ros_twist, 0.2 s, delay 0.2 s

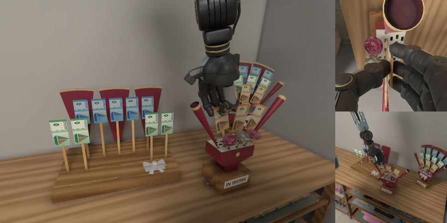R 576 -177 319, 14 -35 -93, 98 -10 19, 0, tips 0 -11 175, 30 6 178, 0 8 178, -30 7 178. Base. Camera 188 232 490, 82 -47 -33, -49 -87 3

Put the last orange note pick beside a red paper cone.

twist: {linear: {x: 0.001, y: -0.009, z: -0.022}, angular: {x: 0.00, y: 0.00, z: 0.00}}
gripper: {position: 0.000}
thumb: {thumb_x: 0.000, thumb_y: 0.000, thumb_z: 0.000}
index: {index_x: 0.000, index_y: 0.000, index_z: 0.000}
middle: {middle_x: 0.000, middle_y: 0.000, middle_z: 0.000}
ring: {ring_x: 0.000, ring_y: 0.000, ring_z: 0.000}
cmd_vel: {linear: {x: 0.000, y: 0.000}, angular: {z: 0.00}}
